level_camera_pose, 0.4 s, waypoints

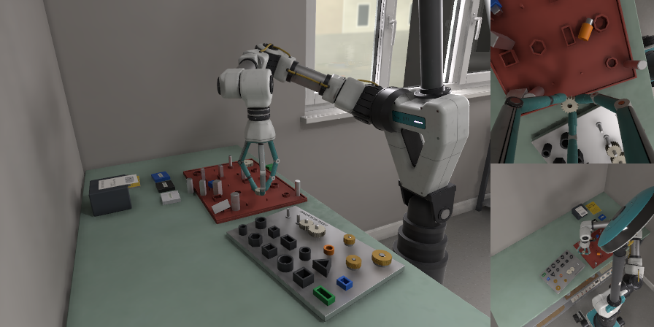R 26 391 856, 0 100 0, 89 1 -46, 21, tips 0 -18 199, 11 6 199, -17 11 199. Base. Camera 1301, -2 34 94, 100 5 0
R506598464500600500589501454021t500500500i500500500m500500500 B500500500

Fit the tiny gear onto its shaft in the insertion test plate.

R527597440500600501554501416006t500508498i492497497m511492496
